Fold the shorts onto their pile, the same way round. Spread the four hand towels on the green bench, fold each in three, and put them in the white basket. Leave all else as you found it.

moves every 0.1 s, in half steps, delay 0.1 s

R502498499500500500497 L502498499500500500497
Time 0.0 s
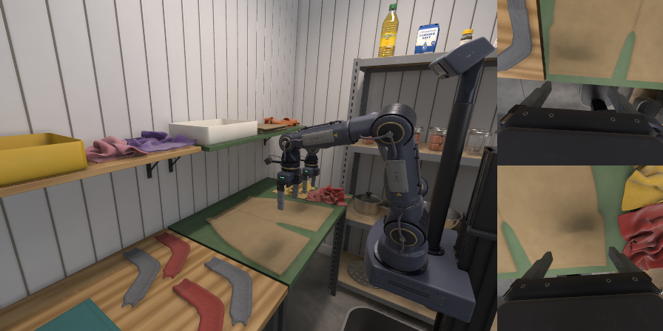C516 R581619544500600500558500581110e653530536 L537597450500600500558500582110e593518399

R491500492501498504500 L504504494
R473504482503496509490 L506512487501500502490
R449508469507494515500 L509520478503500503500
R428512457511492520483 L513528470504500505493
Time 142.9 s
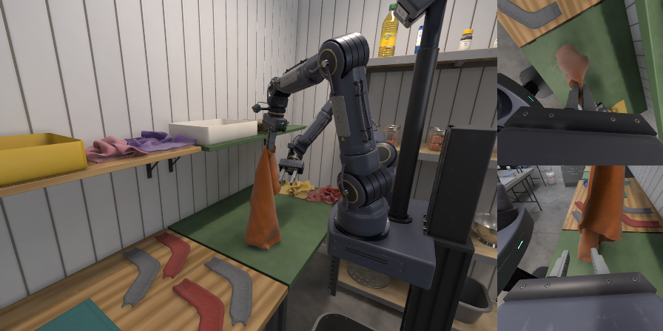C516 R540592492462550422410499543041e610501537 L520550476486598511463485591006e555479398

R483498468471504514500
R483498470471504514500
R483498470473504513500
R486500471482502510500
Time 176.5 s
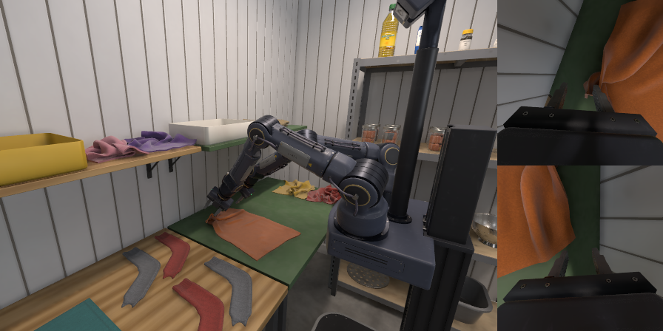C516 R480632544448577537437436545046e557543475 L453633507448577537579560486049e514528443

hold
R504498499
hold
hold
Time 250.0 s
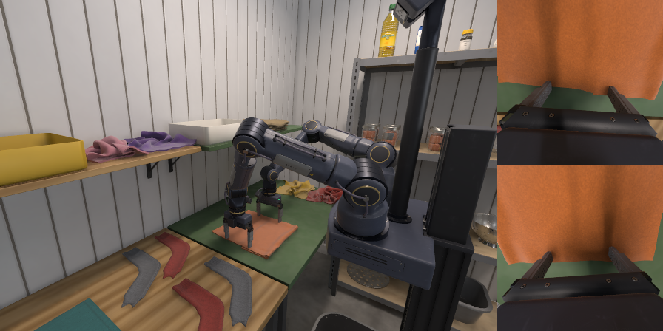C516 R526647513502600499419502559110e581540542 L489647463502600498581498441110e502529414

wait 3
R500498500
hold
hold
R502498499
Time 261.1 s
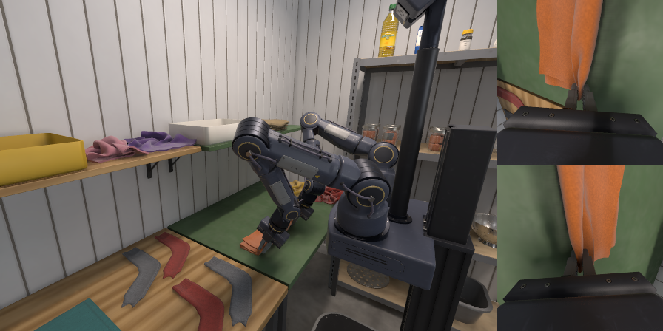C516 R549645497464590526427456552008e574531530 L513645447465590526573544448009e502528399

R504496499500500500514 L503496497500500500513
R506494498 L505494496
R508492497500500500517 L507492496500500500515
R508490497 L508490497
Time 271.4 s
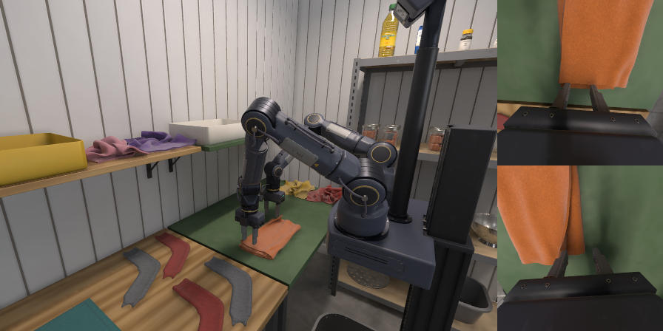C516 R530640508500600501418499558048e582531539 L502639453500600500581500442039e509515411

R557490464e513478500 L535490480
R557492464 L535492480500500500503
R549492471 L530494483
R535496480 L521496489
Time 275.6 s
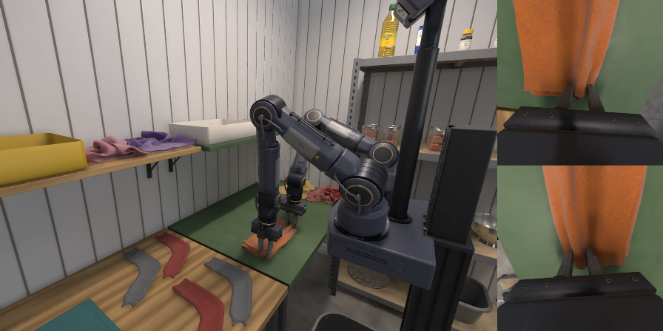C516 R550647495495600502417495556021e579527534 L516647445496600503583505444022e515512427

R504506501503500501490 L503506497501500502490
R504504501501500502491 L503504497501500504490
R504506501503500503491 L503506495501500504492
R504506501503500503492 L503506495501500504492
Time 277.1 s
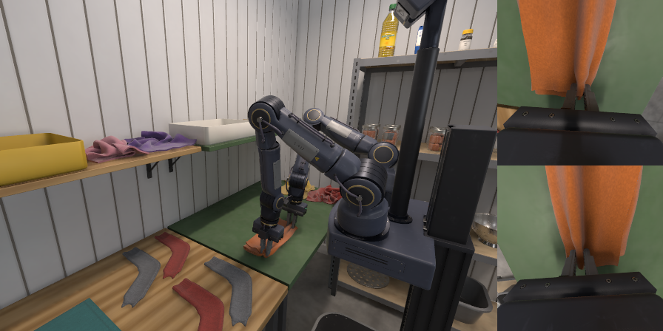C516 R550647495492600504417491556014e578526532 L516647445492600506582510444013e513513424

R496458506507502508500 L492458503504500507500
R494444506507502508500 L491442503505500509500
R491436505508500510500 L491436503506500511500
R492434507508500510500 L491434505506500511500
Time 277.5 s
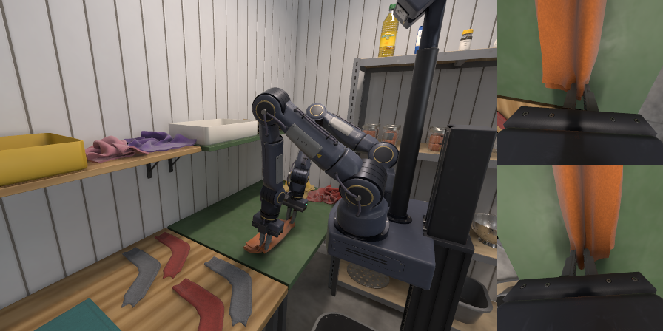C516 R548640495488599508419485556013e581519531 L514640446488599508582514444012e518506421

R492434507510502509500 L491436505506500511500
R493436504510502509500 L489436504508500510500
R492438503508500510500 L488436502508500510500
R492436503508500510500 L491434503506502511500
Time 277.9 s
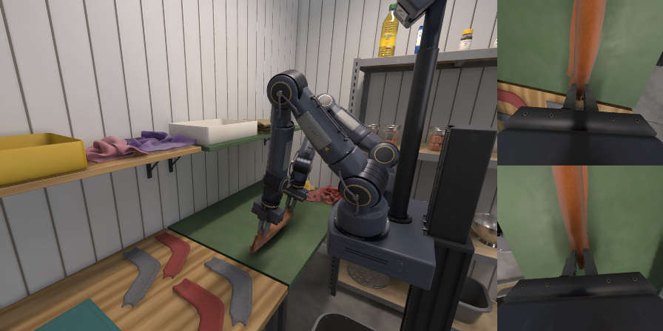C516 R546624497480597514420475555013e590506527 L512624447481597514580524445012e530492413

R492436503507500508500e536464494 L491434503506502511500
R492436503507502508500e537466496 L491436503506500511500
R494448502504502507500 L492448501504500507500
R496462501504500507500 L494462500504500505500
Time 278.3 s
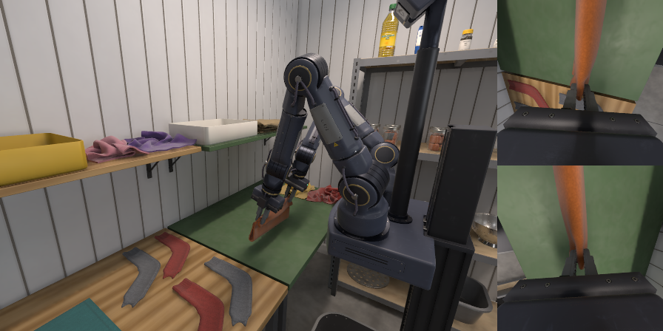C516 R544613497475595518422469555013e596500526 L510613448475595517578531446012e537486406

R498482501 L496480499
R501492502
L500496500501500502500
hold
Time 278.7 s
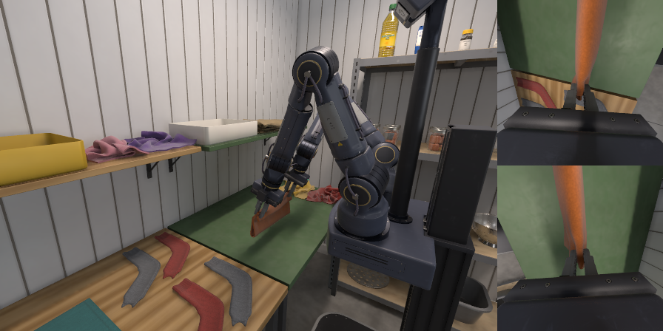C516 R544608497472594520423466554013e599497525 L509608448473594519578533446012e540485401

L502498499
hold
hold
hold
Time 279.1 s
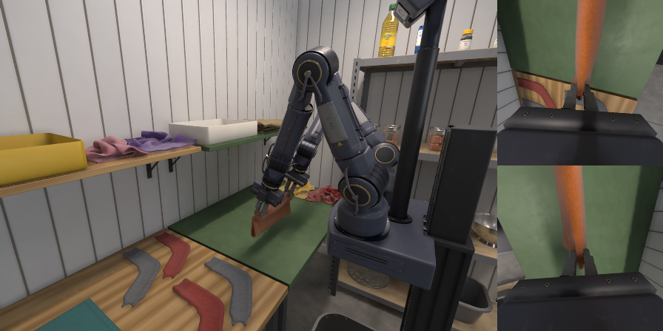C516 R544608497472594520423466554013e599497525 L509608448473594519577533446012e541485401

hold
hold
hold
hold
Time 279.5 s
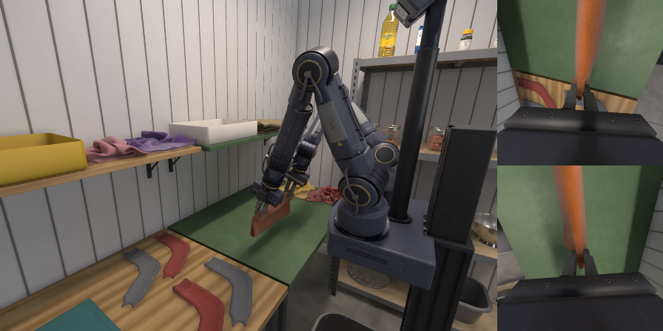C516 R544608497472594520423466554013e599497525 L509608448473594519577533446012e541485401

hold
hold
R499478498 L497478499501500502500
R495454497503502503500 L496454499501500504500
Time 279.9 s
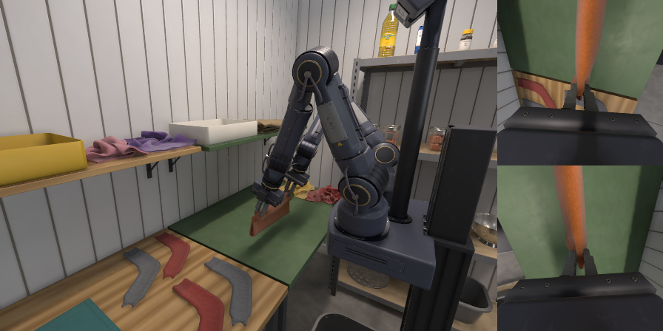C516 R544608497472594520423466554013e599497525 L509608448473594519577533446012e541485401

R492426496504502505500 L491424499504500505500
R491410497504500507500 L489406499504502507500
R489400498504500507500 L487398500505502509500
R487398498504500507500 L488398502505500509500
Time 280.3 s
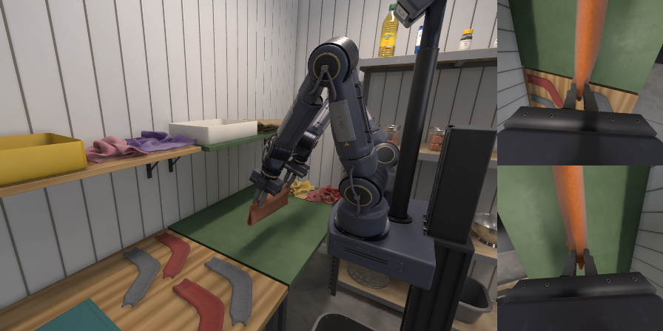C516 R541592497469593522424462554013e610490523 L507592448470593521576537446012e553481386

R487398500504500507500 L486396503504500507500
R487400500506500506500 L486398503504500507500
R486396503507502508500 L487396504507502508500
R487396504505502509500e537486492 L487398506507502508500
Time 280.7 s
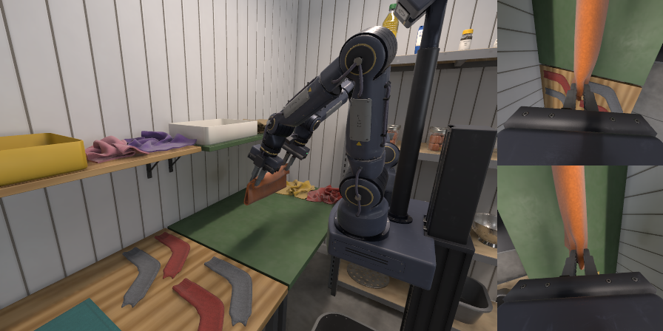C516 R539574497466591524426458552013e618486520 L504573448466591524574542448012e563480379

R488398508505500509500e536490494 L488398508507500508500
R489398510508500510500 L487396511506500511500
R488398508508500512500 L489398510506500513500
R488398508508500512500 L488398508508500512500
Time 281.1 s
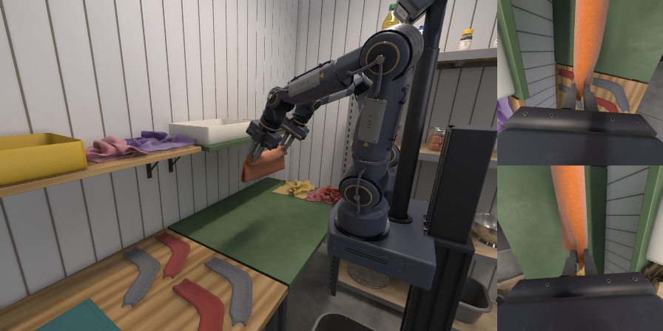C516 R536550498459587529429450551012e627482518 L501549450459587528571549449012e572480372

R487396511510500511500 L486398509511500513500
R485398511511500513500 L485398511509500514500
R482398515511502515500 L482398515509500514500
R479400518510502516500 L479398518511500515500
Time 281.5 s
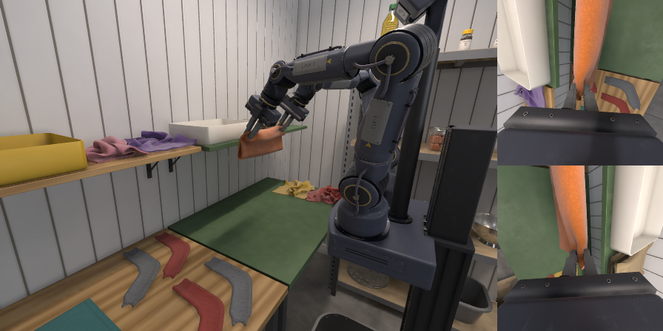C516 R532528500452581534434441547012e630481515 L498528452452581534566558453012e574481371

R472404522509500514500 L472404522511500515500
R463404527511500515500 L463404527510500516500
R454414532511500513500 L455414534509500514500
R448422539511500513500 L448422539511500513500
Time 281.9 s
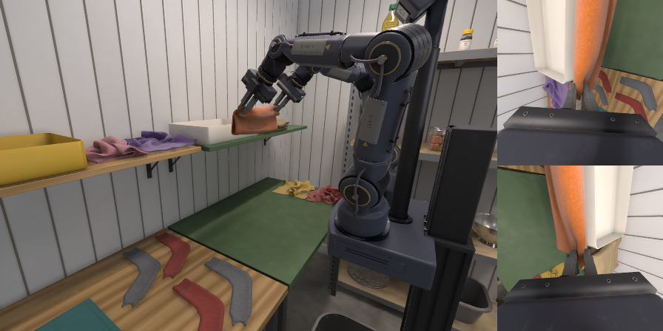C516 R525508506445573540440432543012e626481514 L491508457445574539560568457012e569480374

R439436546510500516500 L437434545511500515500
R431450551510500516500e449514507 L431448551511500515500
R424470555509500514500e442520509 L426472555509500514500
R421488558508500510500e437524508 L422488558506500511500
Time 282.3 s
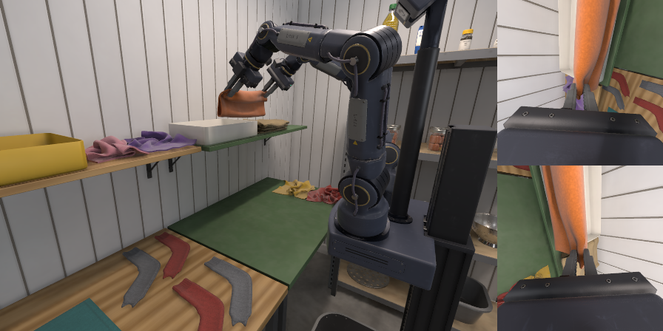C516 R513497514439566543446425539012e619483515 L479497466439566544554575461012e561480381

R421498558506500506500 L418498557505498509500
R421502558504500507500 L420502557504498507500
R422506556504500507500 L422506556504500507500
R424508555504500507500 L424506555
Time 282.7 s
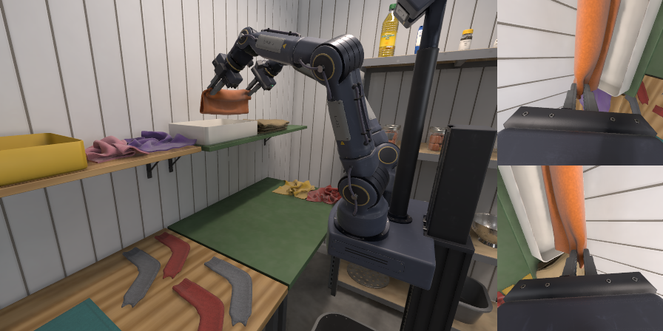C516 R496496526436562546450421536012e605489516 L462496478436562545550579464012e548481394

R439508546 L438508546504500505500
R456506534 L456506534
R480500517501500504500 L480502515
hold
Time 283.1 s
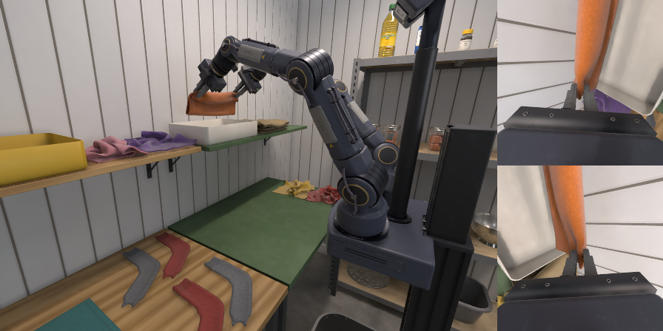C516 R482498536435560547451420535012e592496514 L448498488434559546548580465012e538486405

hold
hold
hold
R502500499
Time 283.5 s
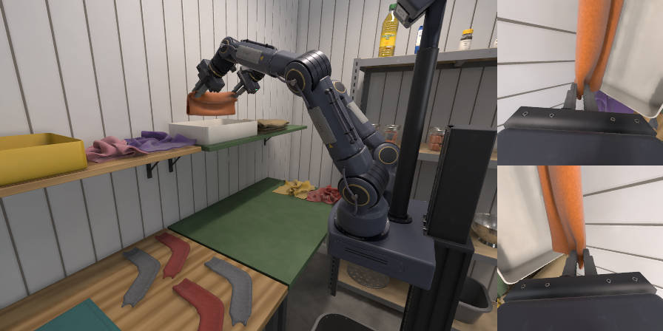C516 R481498537434559547452419534012e592496514 L447498488434559547548581466012e537487406

hold
hold
hold
hold
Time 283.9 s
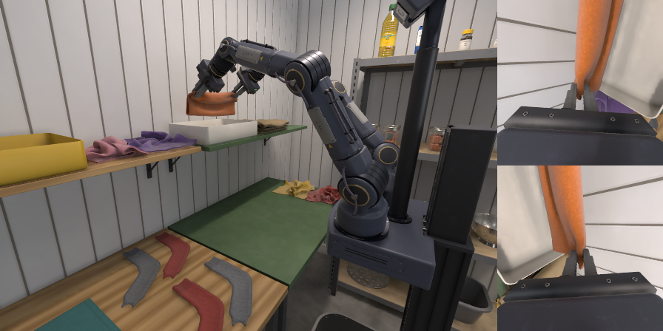C516 R481498537434559547452419535012e592496514 L447498488434559547548581466012e537487406

hold
hold
hold
hold
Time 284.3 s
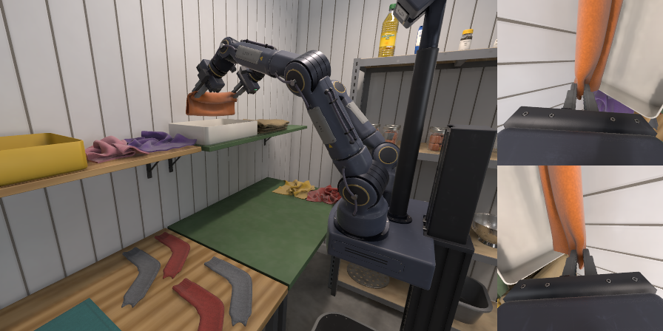C516 R481498537434559547452419535012e592496514 L447498488434559547548581466012e537487406

R496504506 L496502506501500502500
R489510510503500501500 L487508513
R477518518 L477516518
R472522522 L472522522503500501500
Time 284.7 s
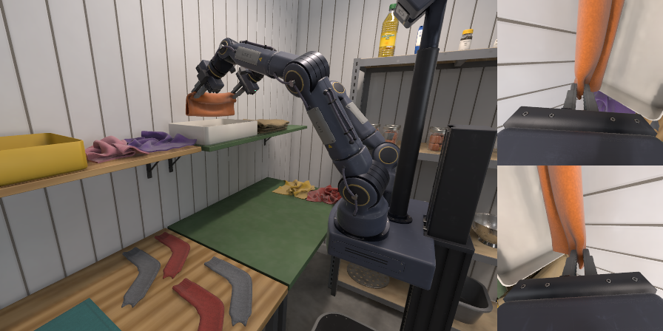C516 R480499538434559547452419534012e590497514 L445499489434559547548581466012e536488407

R470526523501500502500 L470526523503500503500
R472528522 L474528522
R475532521 L477530520
R479534518503500501500 L479534520
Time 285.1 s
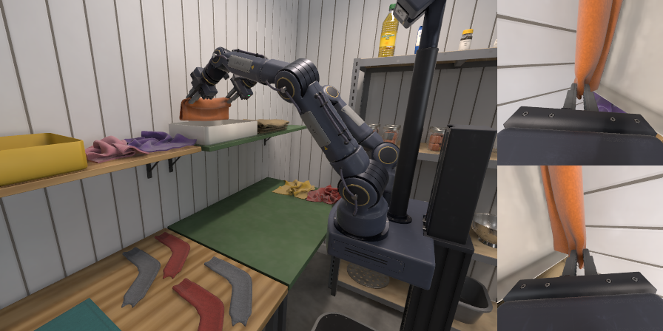C516 R473505542434558547453419534012e584502514 L439505494434558547547582466012e531491412

R482538515 L480540517
R485542511500500500500 L485542511
R489546510497500499500 L488544508500500500500
R496544506497500497500e491520516 L495544504499500496500
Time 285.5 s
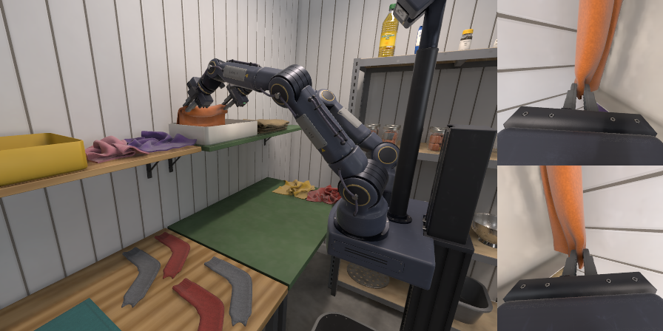C516 R468513546434558548453418533012e582506515 L434513498433558547547582466012e528494415

R511544494495500491500 L511544494493500492500
R527540485491500486500 L527538485489500487500
R538534476488500483500 L537532477488500483500
R542532473485500482500 L540532474487500479500
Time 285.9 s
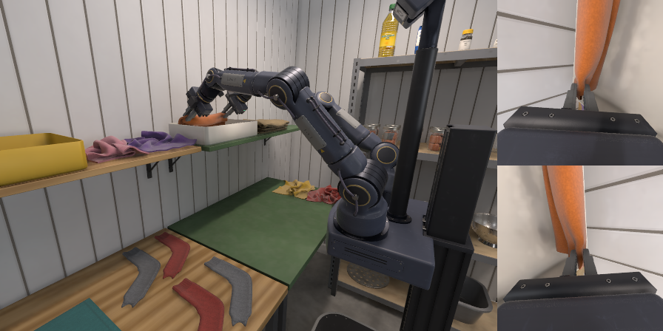C516 R470524545438565545447424537012e583507519 L436523496438565544553576462012e528494414

R542530473485500480500 L541532471484500478500
R541530471483500476500 L541530471484500478500
R543530471483500474500 L544528473483500476500
R541530471481500475500 L541528471481500475500
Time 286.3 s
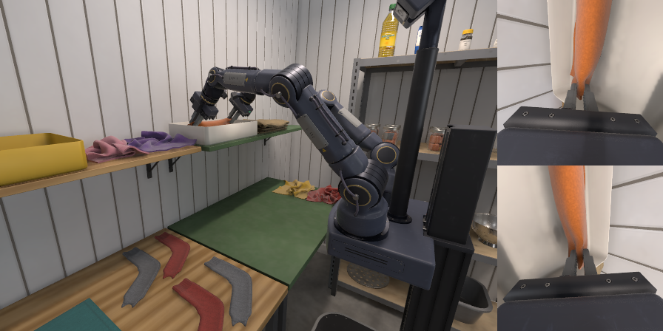C516 R478530539449578537436437545012e584506519 L444530491449577537563563455012e528493413

R535524478484500478500 L535524478482500479500
R526516483488500483500 L527518485488500483500
R516508490492500490500 L516508490492500490500
hold
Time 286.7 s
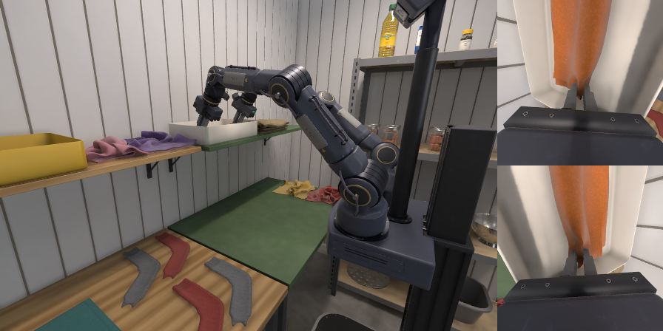C516 R484535535460587529429451550012e582507519 L450535487459587529571550450011e528494414

R506500498
hold
hold
hold
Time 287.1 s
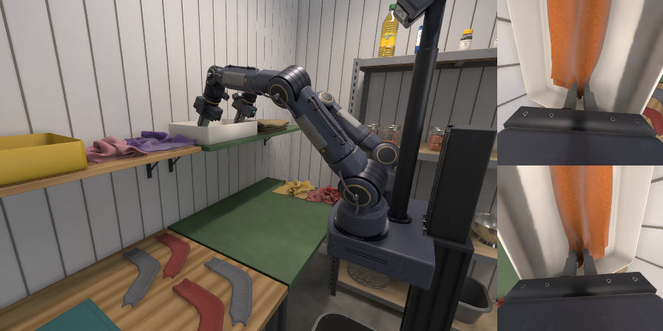C516 R484535534461588528428452551012e582507519 L450535486461588528571548449011e528494414

hold
R503498501
R505498503 L504498499499500498500
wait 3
R504498499499502498507 L504498499500500500508
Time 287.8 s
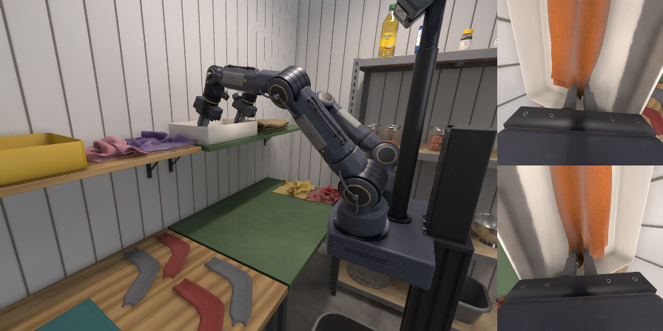C516 R485535535461588528428452551012e582507519 L450535486462588527572547449011e527495415

R504498499499502498517 L504498499500500500518
R506498498500500500500 L504498499
R506496498500500500537 L506498498500500500537
R507496496
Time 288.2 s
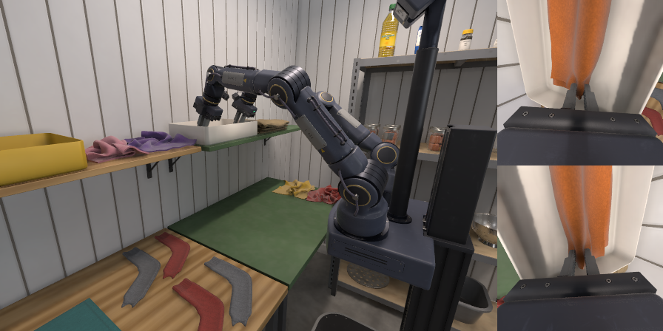C516 R485535535462588528428453551031e582507518 L450535486462588527572547449028e527494414

R505496496500500500527 L506496498500500500530
R506498498 L506496498
L506496498
R504498499
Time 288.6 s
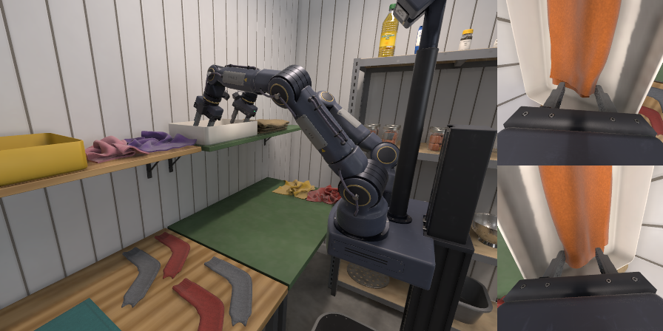C516 R485535534462588528428453551058e582507518 L451535486462588527572547449058e528494414

hold
hold
R504498499
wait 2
R504498499 L504498499
hold
R504498499 L504498499
R504498499
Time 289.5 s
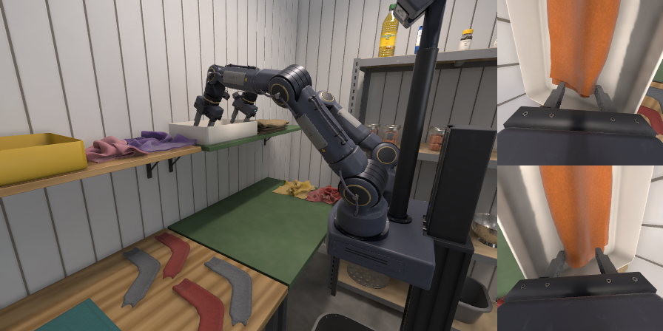C516 R485534534462588528428453551058e582507518 L451535486462588527572547449058e528494414

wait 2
R506484498501500502500 L506484498501500504500
R508468497501500504500 L508468497502500506500
R515450493504500507500 L514448491504500507500
R521442487505500509500 L521440487504500507500
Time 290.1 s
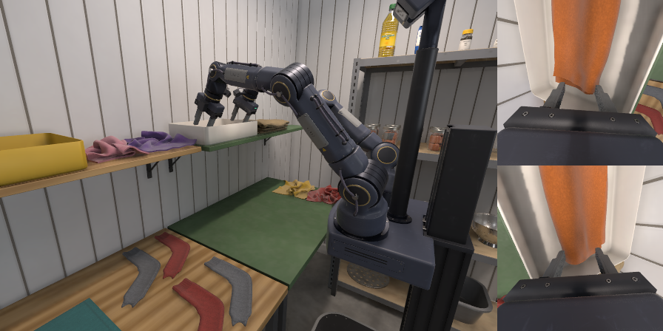C516 R486529533460587529429451551058e584504517 L452529485459587529571550450058e530492412

R528438482507500508500 L528436482505500509500
R533440478507500508500e530474501 L531440479505500509500
R538444475505500509500 L538444475507500508500
R542450473504500507500 L542450473506500506500
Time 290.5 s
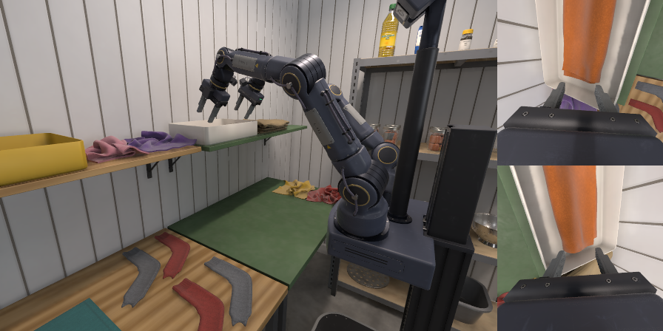C516 R491518529455583532432445548058e589500517 L457518481455583532568555452058e535488408

R538462476504500505500 L538460476504500505500
R530474482 L530472482501500504500
R516488490501500502500 L516486490
hold
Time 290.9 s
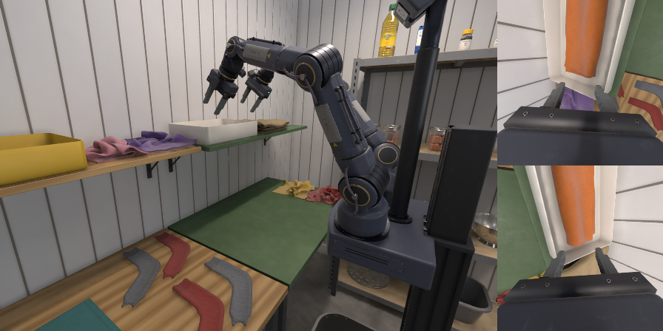C516 R498511525452581534434441547058e597494517 L464511477452581534566559453058e542484400

L502500499
hold
hold
hold
R495500504500500500503 L496500506501500502503
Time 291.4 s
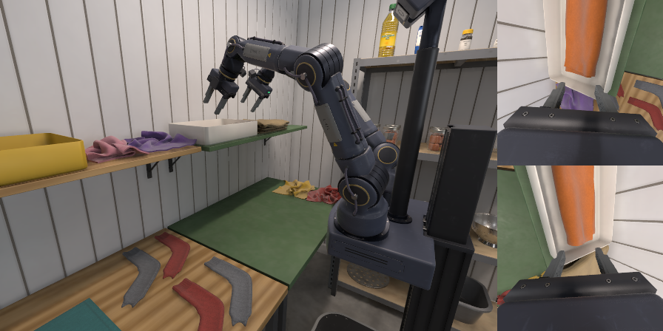C516 R498511525452581534434441547058e597494517 L463511477452581534566559453058e542484400

R484504510501500502506 L487504513503500501507
R472510518 L478510522503500501500
R465512522503500503511 L472512529503500503506
R463512521503500503500 L468512532
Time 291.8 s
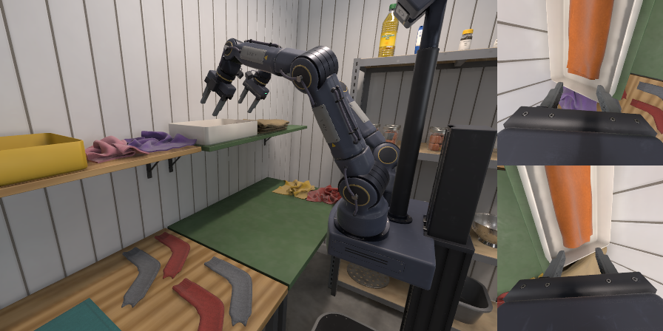C516 R493512528452581535435441547065e594495516 L460512480451580535565560454069e540485402

R463510521504500505505 L468512530501500504506
R463512523504500505500 L468512530504500505500
R463514523504500505507 L470514531504500505507
R463514521504498505500 L470514531504500505500
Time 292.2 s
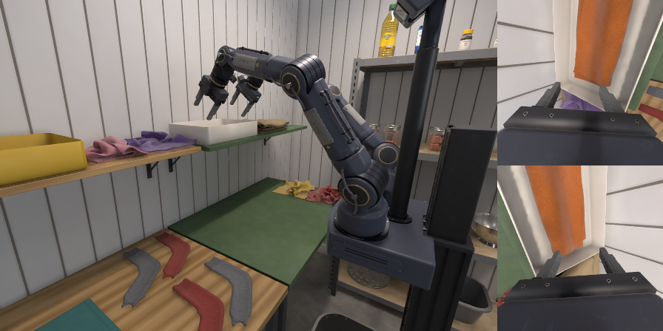C516 R484516533449578537437437545081e586501514 L451516488449578537563563455082e534489410

R463516521504498505509 L470516529504500505508
R467522522504500505500 L471520527504500505500
R473528520 L475528521
R484536514498500501500 L484536514500500500500
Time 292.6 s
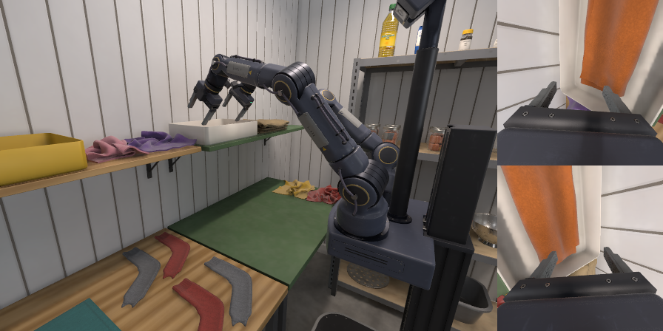C516 R477520537447576538438435544090e581505513 L446520493447576538562565456090e530492414

R494544506494500496500 L492544507496500495500
R506544498493500492500 L506544498493500492500
R516544490494500489500 L516544492492500490500
R521534487495500491500 L521532489495500491500
